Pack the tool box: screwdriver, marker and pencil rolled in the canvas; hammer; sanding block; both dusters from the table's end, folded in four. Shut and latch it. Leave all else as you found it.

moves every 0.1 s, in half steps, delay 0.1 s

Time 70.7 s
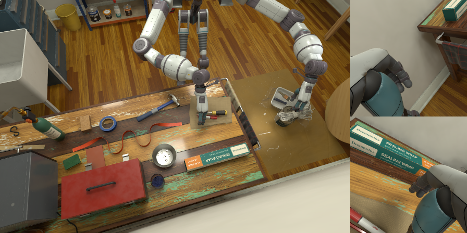C563 R538767396500600500503500400114t521492653i530627654m506627654e443725490 L685765413499600497514503599047t521476653i530408654m506409655e696718553

R498504491500494500500t500510500i500491500m500490500 L413504481500504500500t500496500i500504500m500505500
R500504493499494498500t500510500i500490500m500489500 L413504481t500497500i500504500m500505500
R501504492497494500500t500510500i500491500m500489500 L414504480500504500500t500497500i500504500e483506471
R501504492498494501500t500511500i500490500m500490500 L413504481t500497500i500503500e481504469
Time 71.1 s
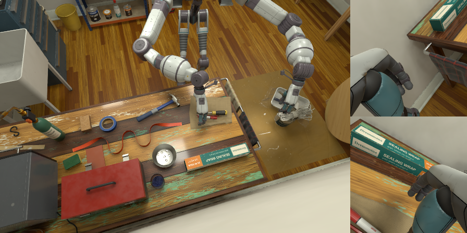C563 R538768394500600499507499400088t521505653i529614655m506613654e443725490 L665766409499600498516502599037t521472653i529414654m506415655e693720547

R498504491500494500500t500511500i500490500m500490500 L413504481500502500500t500496500
R498504491500494500500t500511500i500490500m500490500 L413504481500504500500t501493499i500504499m500502499
R500506493499494498500t500510500i500490500m500489500 L415504482t500500501i501500500m499500500
R501504492499492498500t500509500i500489500m500489500 L415504482500504500500t500499500i500501500m500501500
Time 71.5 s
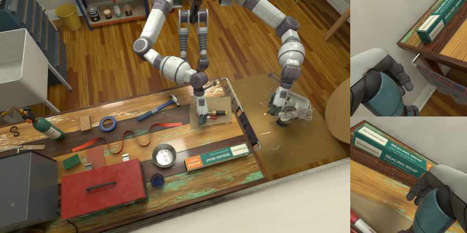C563 R538769392500600499512499401061t521519653i529601655m506600654e443725490 L647767405500600498518502598030t522467653i530417654m506417654e687723540

R500504493500494500500t500508500i500489500m500489500 L413504481t499501501i500499501m500499501e472508463
R501504492500494500500t500508500i500489500m500494500 L413504481500502500500m500499500
R501504492498494501500t500502500i500495500m500495500 L415504482500502500500
R498504491497494500500t500502500i500496500m500496500 L415504482500504500500
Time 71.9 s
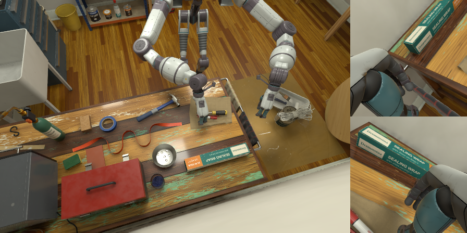C563 R538770390499600499517499401040t521528653i529588655m506589654e444725490 L628768401500600498520502598032t521468654i530416655m506416654e680725532

R500504493499494498500t500502500i500497500m500499500 L414504480
R500504493500494500500t501513497i500490498m500496499 L413504481500504500500t500500499e462508464
R501504492500494500500t500501500i501500500m500499500 L414504483e461504462
R501504492500494500500 L415504482499502498500e458506462
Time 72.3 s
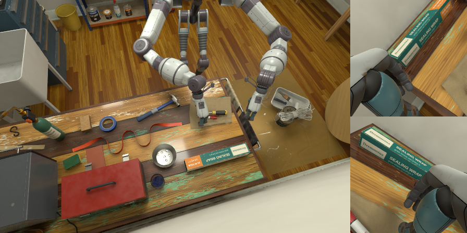C563 R538771388500600498522498402028t522535652i530581654m506585654e444725490 L609768397500600498523502597032t521468653i530416655m506416654e672727523

R500504493500494500500i500505501 L413506481497504500500e455510461
R500504493497492500500t500498500 L413504481e452508461
R501504492497494500500 L419504484500502500500
R500512493 L446512489500502500500
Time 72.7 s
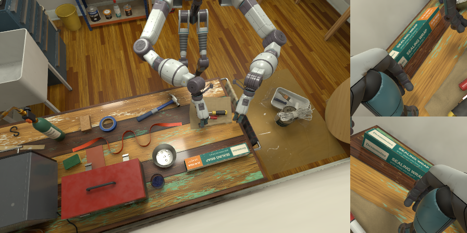C563 R538772387500600497526497404036t521530653i530586655m506586654e444725489 L590769393500600497525502597032t521468653i530416655m506416654e661729515

R499520496 L475524497
R500524497 L490528500
R503522498 L493526500
R502522496e503502500 L490526500
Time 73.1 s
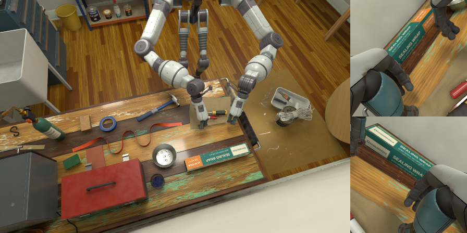C563 R538777386500600497526497404036t521530653i530586655m506586654e445728490 L586774393500600497525502597032t521468653i530416655m506416654e658732514

R499522496 L488526501
L493516500
R500506500
L500498500
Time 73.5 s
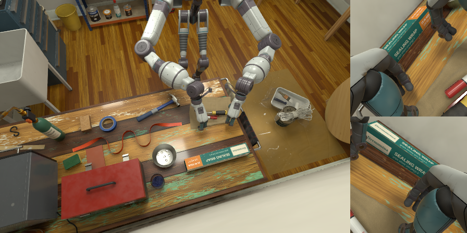C563 R538780385500600497526497404036t521530653i530586655m506586654e445728490 L585778393500600497525502597032t521468653i530416655m506416654e657733514

hold
L500504500
R500512497 L499518498
R502526496 L497532500
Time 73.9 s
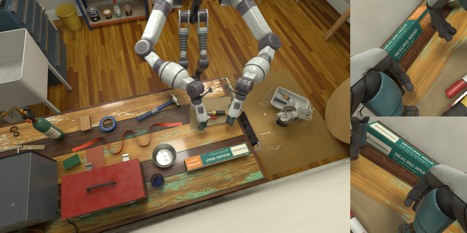C563 R538780385500600497526497404036t521530653i530586655m506586654e446728490 L584779393500600497525503597032t521468653i530416655m506416654e657734514

R503536498 L497538500
R502534496 L499536498
R500526497 L500530500
R500518500 L500522500
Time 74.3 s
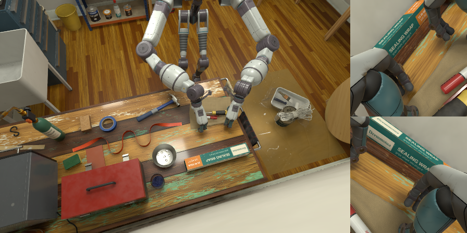C563 R539787384500600497526497404036t521530653i530586655m506586654e447731491 L584787392500600498525502597032t521468653i530416655m506416654e655738515

R500516503 L500516500e500500500
R500516500 L500514500
R500510500 L502508499
hold
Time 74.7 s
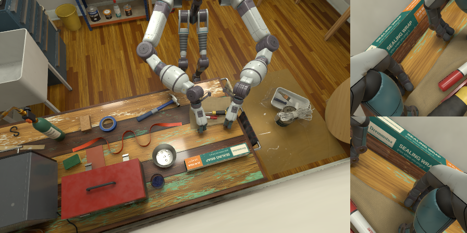C563 R539790385500600497526497404036t521529653i530586655m506586654e448733491 L584789392500600497525503597032t521468653i530416655m506416654e655738515

Lt501501501
hold
Rt500501500i500498500m500499500 Lt500500501i500503500m500502500
Rt500504500i500495500m500495500 Lt500496500i500506500m500505500
Ri500495500 Lt500495500i500506500
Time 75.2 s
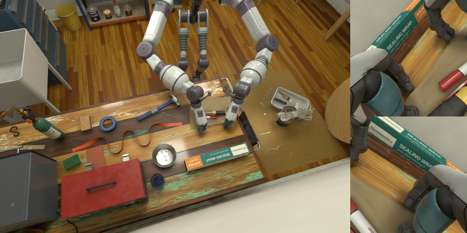C563 R539790385500600497526497404033t521531653i530584655m506584654e448733491 L584789392500600498525502597029t521467653i530419655m506418654e655738514

Rt500504500i500495500m500495500 Lt500494500i500506500m500505500
Rt500503500i500495500m500495500 L502510499t500495500i500506500m500505500
Rt500503500i500495500m500495500 Lt500494500i500506500m500505500
Rt500504500i500494500m500495500 Lt501494500i500506500m500505500
